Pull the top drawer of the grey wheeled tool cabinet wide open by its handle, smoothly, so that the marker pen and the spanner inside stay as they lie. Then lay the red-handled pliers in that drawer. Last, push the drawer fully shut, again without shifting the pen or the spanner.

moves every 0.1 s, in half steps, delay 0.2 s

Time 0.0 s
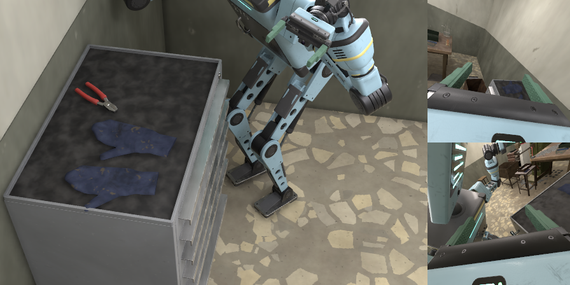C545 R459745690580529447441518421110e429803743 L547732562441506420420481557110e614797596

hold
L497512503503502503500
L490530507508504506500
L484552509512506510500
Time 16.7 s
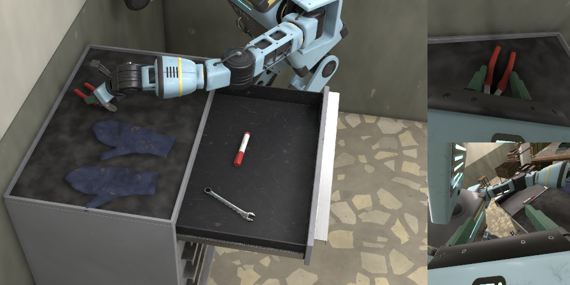C545 R459745690580529447441518421110e429803743 L407812616438565543557500582051e517782608

L500500500500500500490
hold
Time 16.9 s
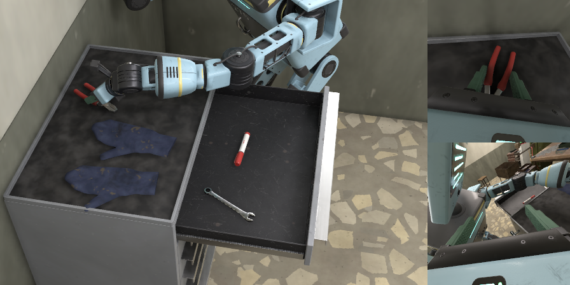C545 R459745690580529447441518421110e429803743 L407812616438565544557500582051e517782608

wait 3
L504486499
L512468495500498500500e516476488
L529452484500494500500
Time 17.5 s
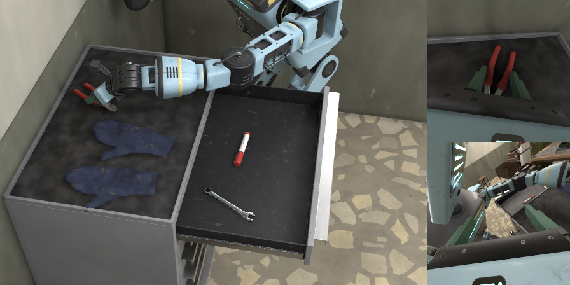C545 R459745690580529447441518421110e429803743 L407812616438565544557500582050e517782608

L549450476500488500500
L568462464500476500500
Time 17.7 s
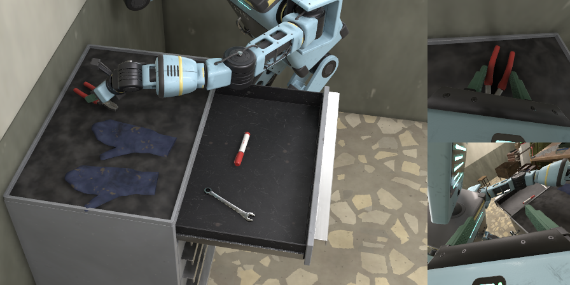C545 R459745690580529447441518421110e429803743 L408809616438565543557500582050e519780607

L578476457500468500500
L582488456500464500500
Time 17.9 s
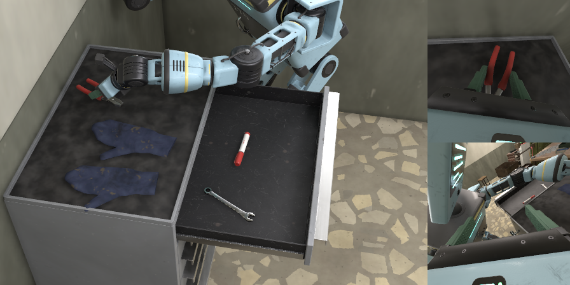C545 R459745691580529447441518421110e429803743 L413804613436565540553500585050e525776602

L578496460500464500500
L575502463500464500500e591468475
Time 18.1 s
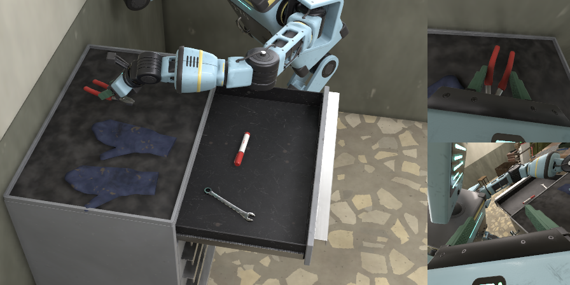C545 R459745690580529447441518421110e429803743 L419802610432565534545500589050e537773595

L572502463501464499500e583470483
L572502463501464499500e574476488
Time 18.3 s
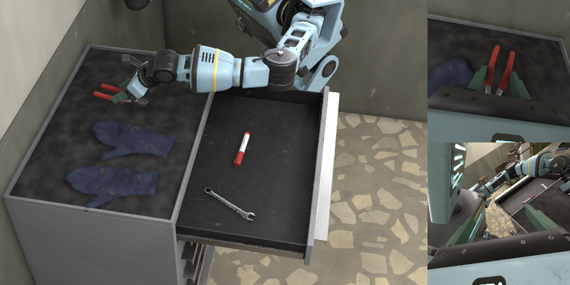C545 R459745690580529447441518421110e429803743 L430801604427565522529501596050e548770591

L568502464500464500500e570480493
L568502464500464500500e562482497
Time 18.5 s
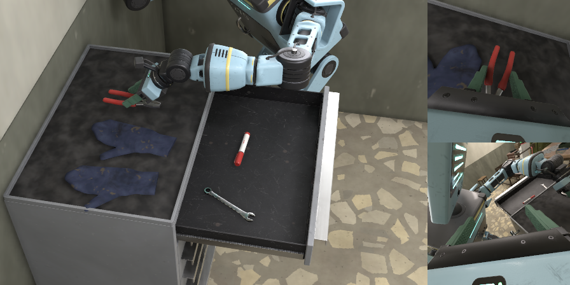C545 R459745690580529447441518421110e429803743 L438801600425565512516500599050e557766589

L566502466500464500500
L566502466500462500500
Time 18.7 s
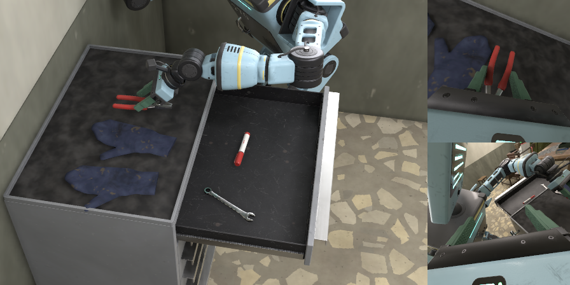C545 R459745690580529447441518421110e429803743 L446802596424565502503500600050e565764588

L565504464501462499500
L565502464501464499500
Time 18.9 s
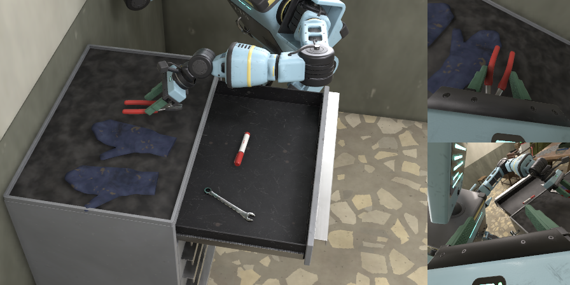C545 R459745690580529447441518421110e429803743 L453802592424565492489500599050e571763587

L566502466500464500500
L566500466499462499500
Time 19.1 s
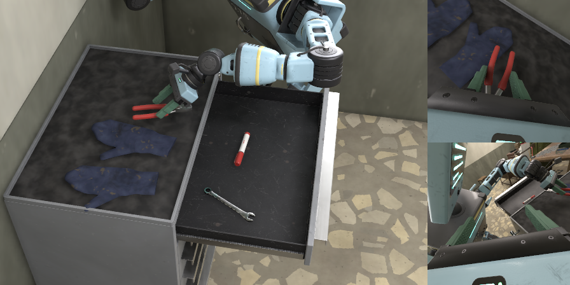C545 R459745690580529447441518421110e429803743 L458802589425565484479500598050e577764587

L566502466499462499500e537504504
L565502467500464500500
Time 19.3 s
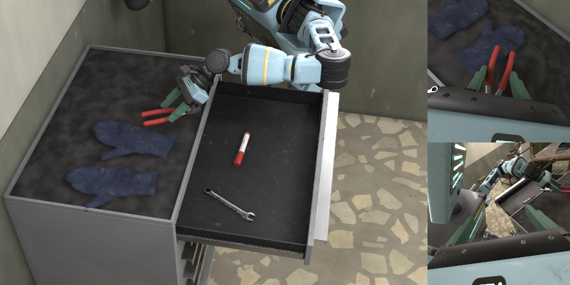C545 R459745690580529447441518421110e429803743 L467803584429565472463500593050e582765587

L566502468500464500500
L569502468500462500500e530522502
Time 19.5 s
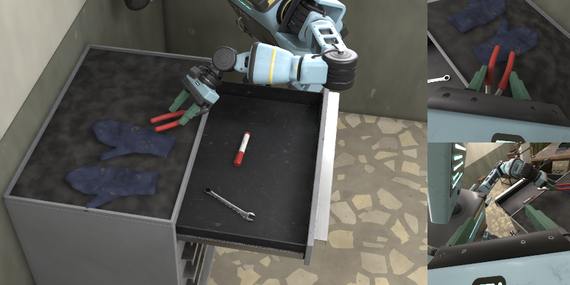C545 R459745690580529447441518421110e429803743 L474803580434565462450500586050e586766587

L570502467499462499500
L570504467500464497500
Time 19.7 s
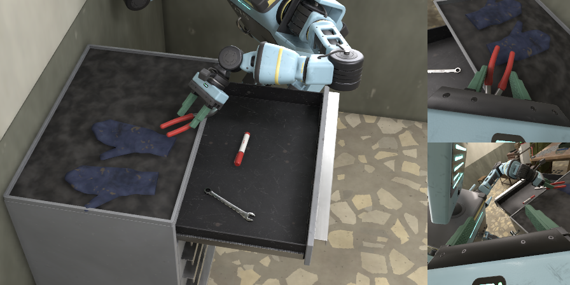C545 R459745690580529447441518421110e429803743 L481803577440565453439500579050e590767588

L570504467500464500500
L570504467500462500500
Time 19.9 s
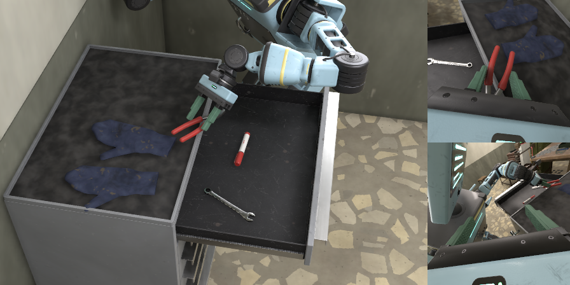C545 R459745690580529447441518421110e429803743 L489803573447565445428500569050e594770588

L573502467499462499500
L575502469499464499500
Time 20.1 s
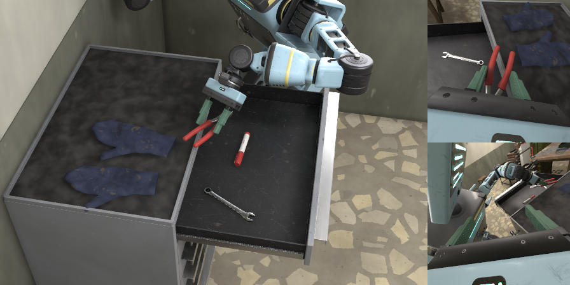C545 R459745690580529447441518421110e429803743 L496804569455565439419499559050e597772589

L576504467501464499500
L579506467501464499500
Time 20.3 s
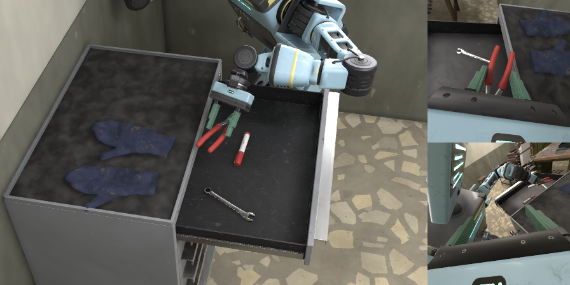C545 R459745690580529447441518421110e429803743 L504804566464565433412500547050e600773589

L580508466499464499500
L583516466499462499500
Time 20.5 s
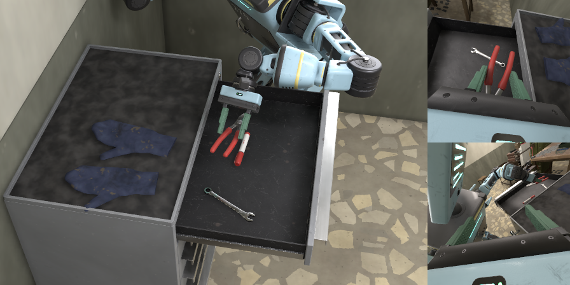C545 R459745690580529447441518421110e429803743 L511805563471565430407500538050e604775590

L586526466500462500500
L582542467500466500500
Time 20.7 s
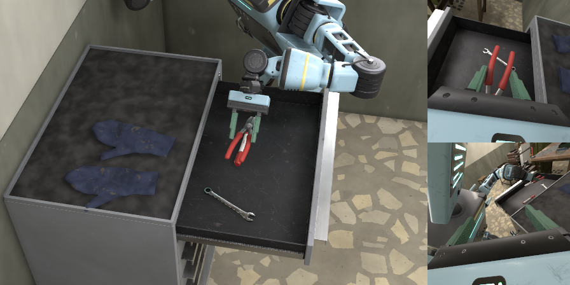C545 R459745690580529447441518421110e429803743 L519805559481565427403500525050e607777592

L575560471499470499500
L557574479499482499500
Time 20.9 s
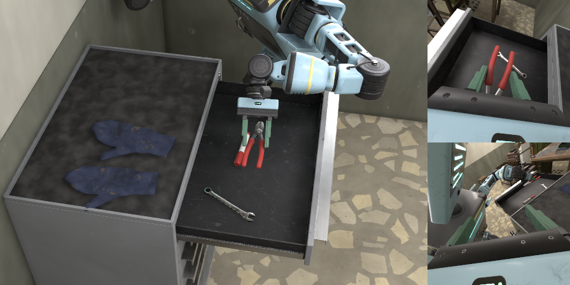C545 R459745690580529447441518421110e429803743 L530808554494565424400500508050e611780593

L540582484
L527576491
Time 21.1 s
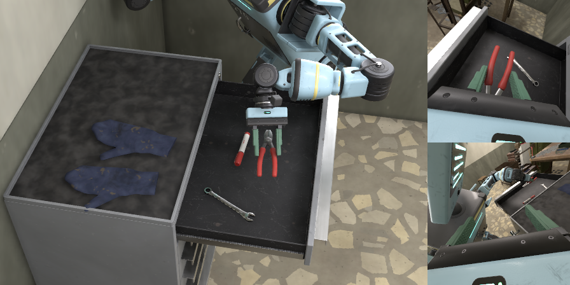C545 R459745690580529447441518421110e429803743 L539815551503565424400500496050e614782595

L520568495
L511554498
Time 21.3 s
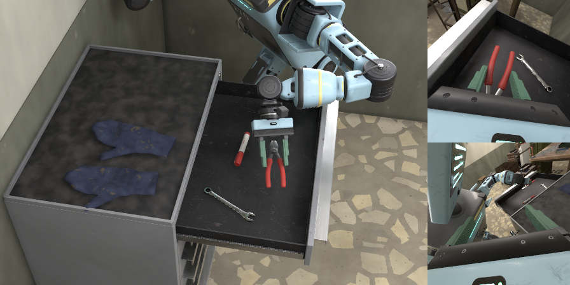C545 R459745690580529447441518421110e429803743 L543824549505565424400500493050e617784596

L507546499
L504534499
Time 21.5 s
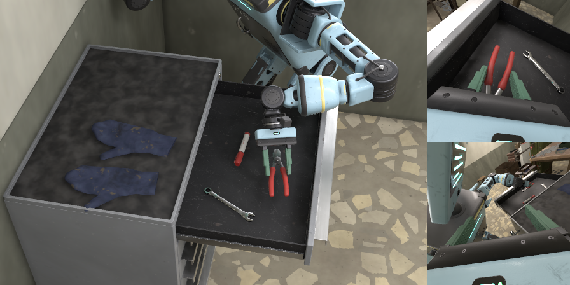C545 R459745690580529447441518421110e429803743 L545831548505565424400500493050e619785597

L503522500
L500510500
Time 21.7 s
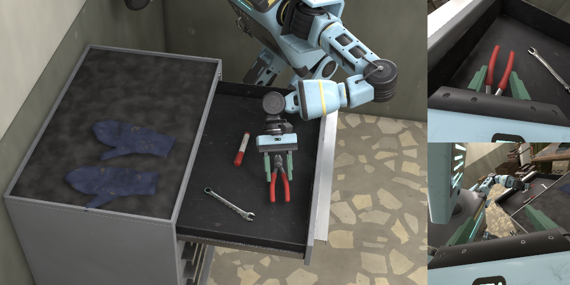C545 R459745690580529447441518421110e429803743 L546837548505565424400500493050e619785597

hold
hold
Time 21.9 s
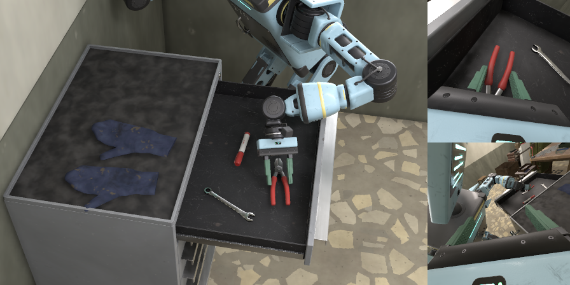C545 R459745690580529447441518421110e429803743 L546839547505565424400500494050e619785597

hold
L499504501501500499528
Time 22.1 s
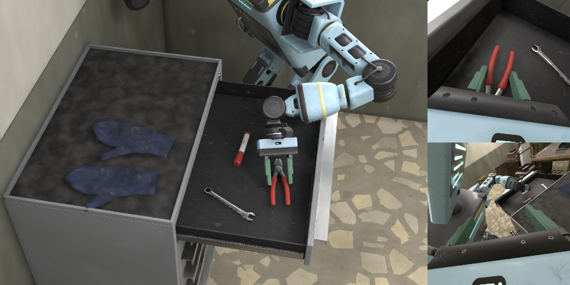C545 R459745691580529447441518421110e429803743 L546839547505565424400499493050e619785597

hold
L500500500
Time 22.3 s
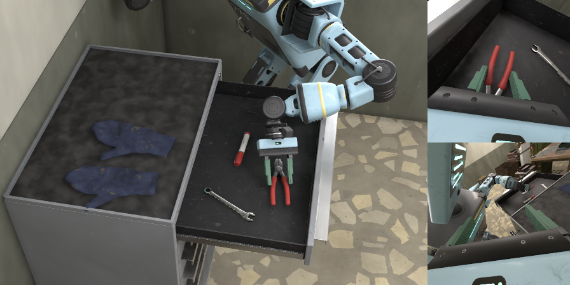C545 R459745691580529447441518421110e429803743 L546839547505565424400499493051e619785597

L500494500
L500482500
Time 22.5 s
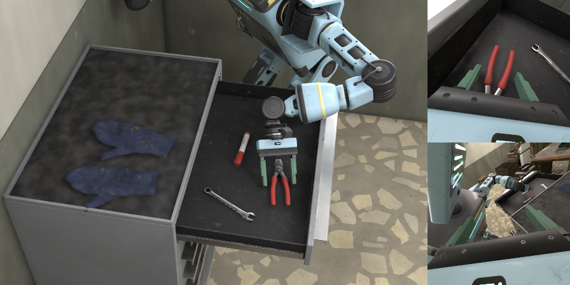C545 R459745690580529447441518421110e429803743 L546840548505565424400500493073e618785597

L499468499501500501500
L495452488498502510500
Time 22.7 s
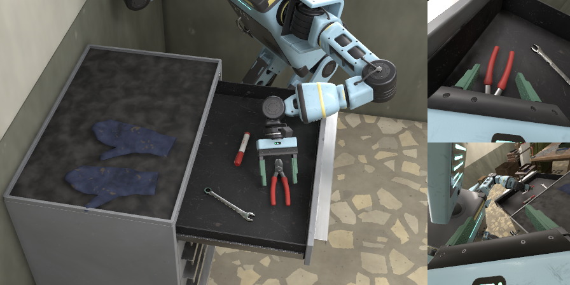C545 R459745690580529447441518421110e429803743 L546839548505565424400500493078e618785597

L491438476498506518500
L486426461498508527500e530514524
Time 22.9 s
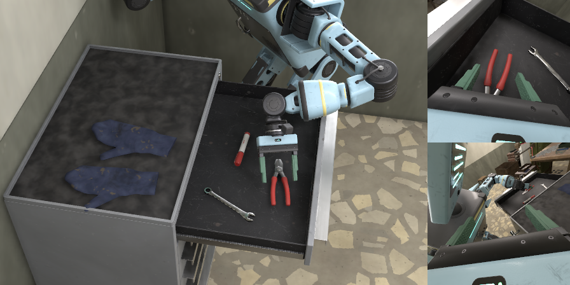C545 R459745690580529447441518421110e429803743 L546835547504565424400499494078e619785598

L483418453497510532500
L481422447495512535500
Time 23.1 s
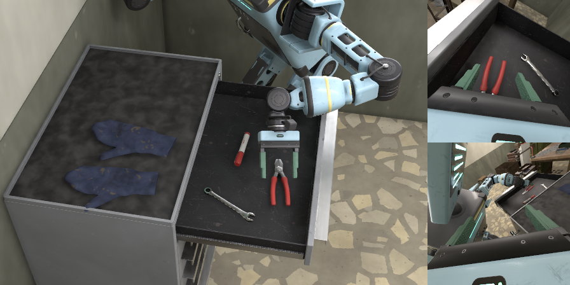C545 R459745690580529447441518421110e429803743 L545829545499565424400493496078e622786599

L482430443495512535500
L484440439495512535500
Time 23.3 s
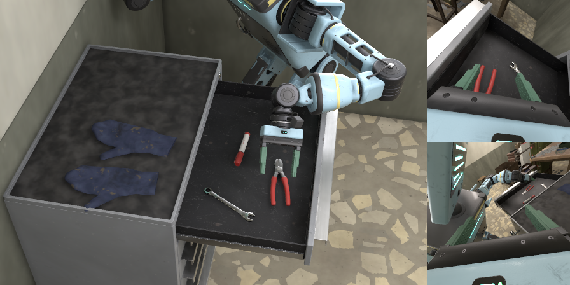C545 R459745690580529447441518421110e429803743 L543820540489563423402481499078e625787601

L485448437493510537500
L488456437493510537500
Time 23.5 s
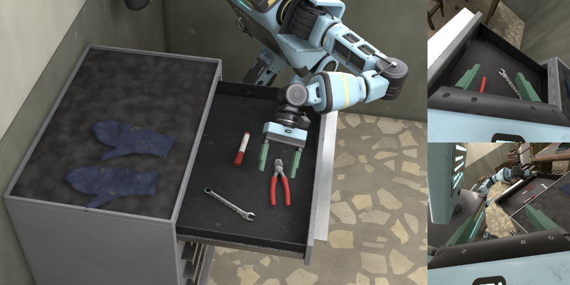C545 R459745691580529447441518421110e429803742 L541811532474559423406466505078e626788603

L491460440493510537500
L496464443492508538500
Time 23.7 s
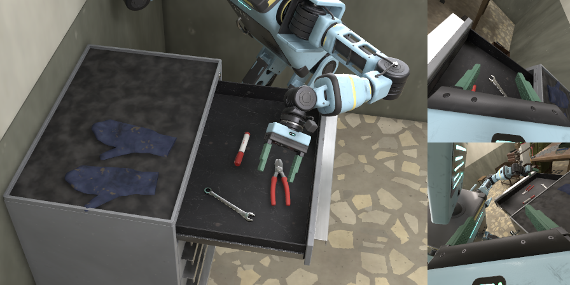C545 R459745690580529447441518421110e429803742 L539805526464553423412453509078e627788603

L502468446490508536500e505510506
L510474452489508535500e507514507
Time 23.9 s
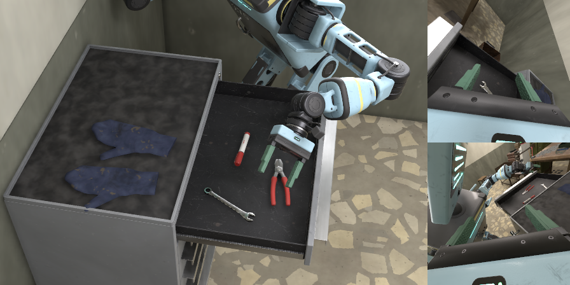C545 R459745690580529447441518421110e429803742 L539802521457547423418445513078e628788604

L516476458489508535500e508514509
L522478468490506536500
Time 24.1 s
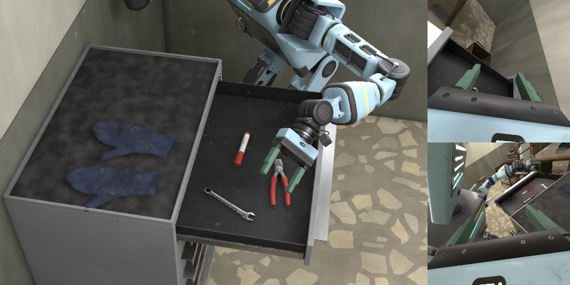C545 R459745690580529447441518421110e429803742 L539798515448538423426435517078e628789604

L529478478489506535500
L539478489487506536500
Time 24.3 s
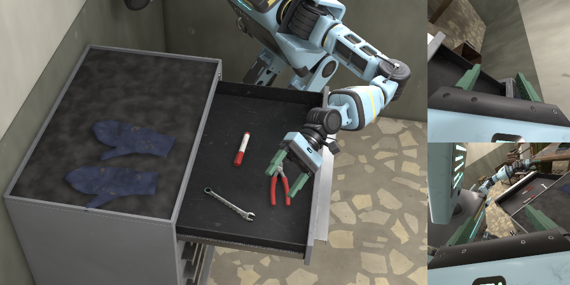C545 R459745690580529447441518421110e429803742 L541795509440525424439425523078e629791605

L547478497487504536500
L556476516490504536500
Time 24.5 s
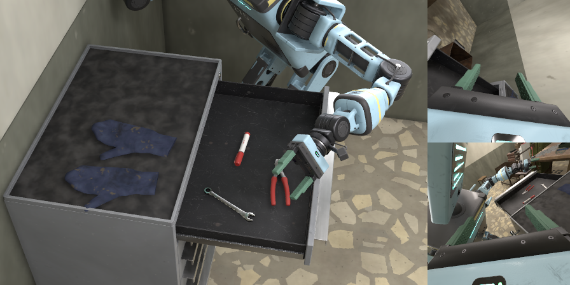C545 R459745690580529447441518421110e429803743 L545792507436514425450418527078e630792606

L565476532493504537500
L575482551497504532500
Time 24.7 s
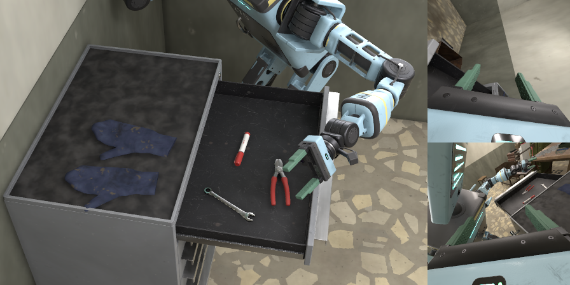C545 R459745690580529447441518421110e429803743 L550790508434502425462413532078e633794609

L580490565503504530500
L578502572511506523500e554458578
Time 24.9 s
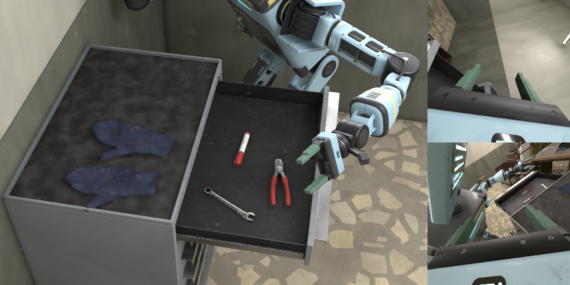C545 R459745690580529447441518421110e429803743 L558788512433492426474409534078e638792614

L577512573514510517500e544442574
L577522571517514512500e533422568
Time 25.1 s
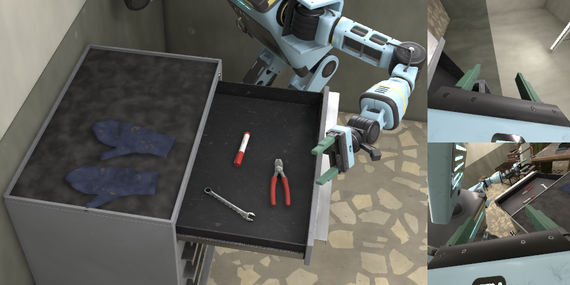C545 R459745690580529447441518421110e429803743 L566787519433487427484407532078e644788622

L576532566518518511500e518422552
L574544559517524509500e506434533
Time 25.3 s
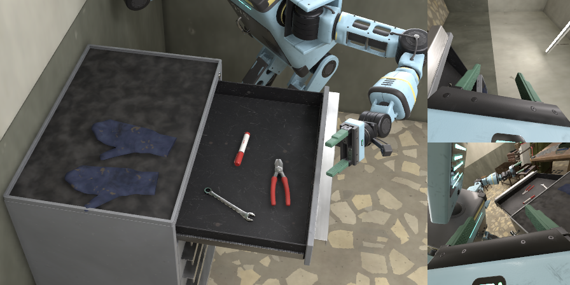C545 R459745690580529447441518421110e429803743 L575789527431487429491404527078e649783630

L572558553514528506500
L563572550513530505500
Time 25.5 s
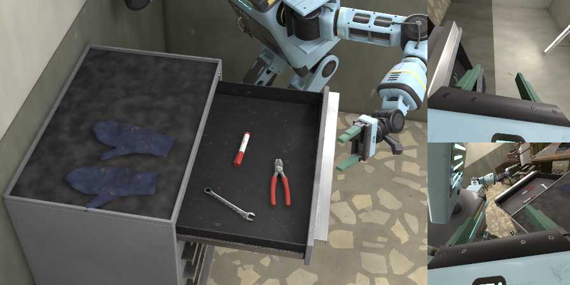C545 R459745691580529447441518421110e429803743 L581792532428488432495403523078e652774636

L556580551514530503500
L541586552513530502500e492516474
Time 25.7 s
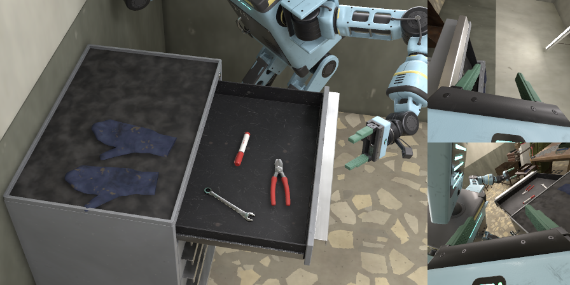C545 R459745691580529447441518421110e429803743 L591799539420490441500401517078e652769638

L525586553511528500500e494526476
L508580550510524499500e494528476
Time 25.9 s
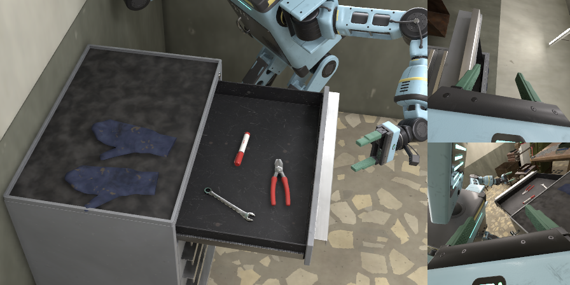C545 R459745690580529447441518421110e429803743 L596808545414492450503401512078e651767636

L496568545510520496500e494518481
L489554541509514495500
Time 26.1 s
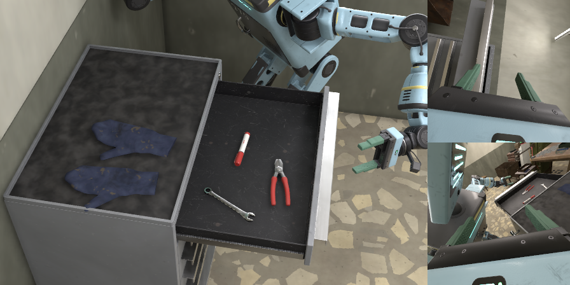C545 R459745690580529447441518421110e429803743 L599817551410493458504400508078e650770634

L489542535507508496500
L489530527507506496500
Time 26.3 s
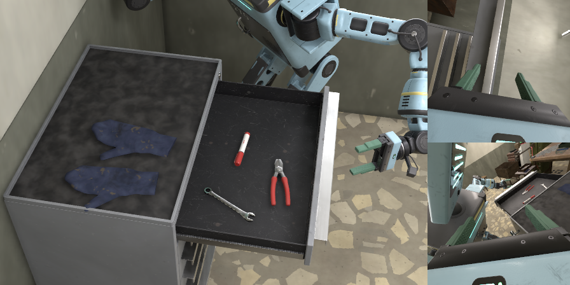C545 R459745690580529447441518421110e429803743 L598824555407496464503400504078e649772632

L492520518504504496500
L497510511
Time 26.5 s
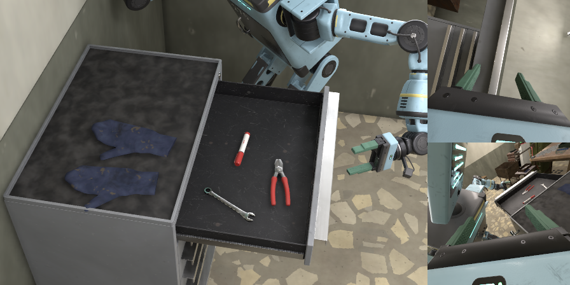C545 R459745690580529447441518421110e429803743 L597827558406497466502400502078e649773631

hold
hold
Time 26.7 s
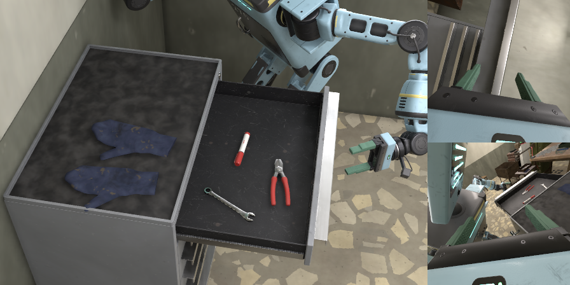C545 R459745690580529447441518421110e429803743 L596829560406499467501400500078e649772631

hold
L479498492
L458494484e497502494
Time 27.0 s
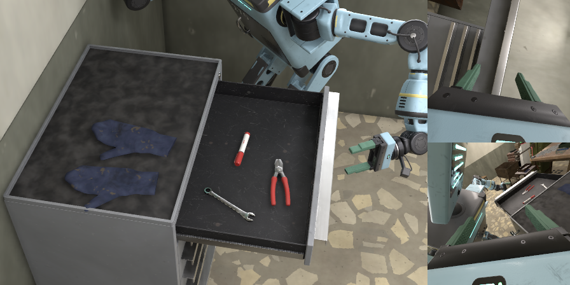C545 R459745690580529447441518421110e429803743 L596829561406500467500400500078e649772631

L450494481
L454494483
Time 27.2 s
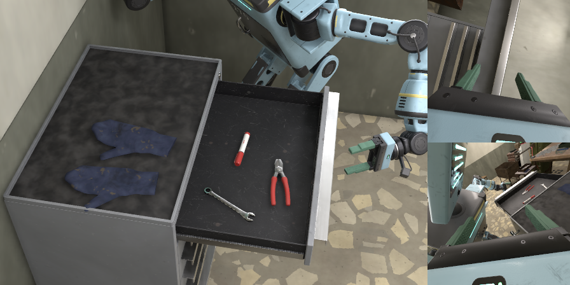C545 R459745690580529447441518421110e429803743 L596829560406500467500400500078e649772631

L464494487
L473496492
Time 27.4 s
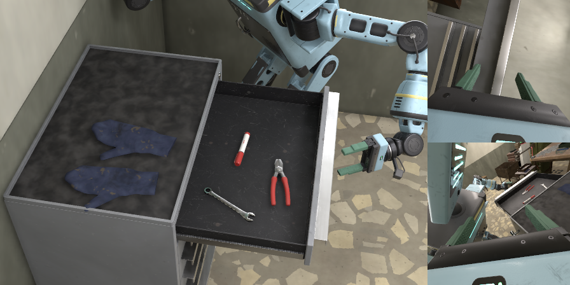C545 R459745690580529447441518421110e429803743 L589828558406500467500400500078e648773630

L486498497
hold
